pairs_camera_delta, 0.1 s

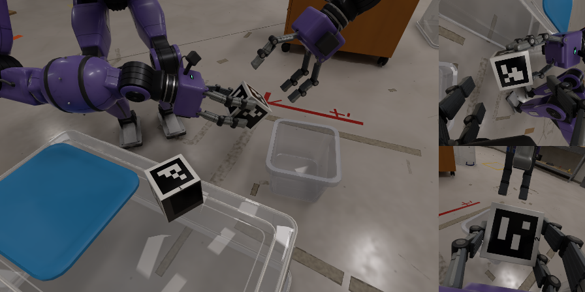R 51 -107 616, 93 13 35, 18 66 -73, 77. L 129 -162 597, -65 63 43, -74 -39 -54, 116. Camera 782, -2 -70 -71

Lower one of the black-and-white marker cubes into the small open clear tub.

R: position x=+1 y=+0 z=+4 rotation rx=+0.0 ry=+0.0 rz=-0.1 grip=-11 | L: position x=+0 y=+0 z=+0
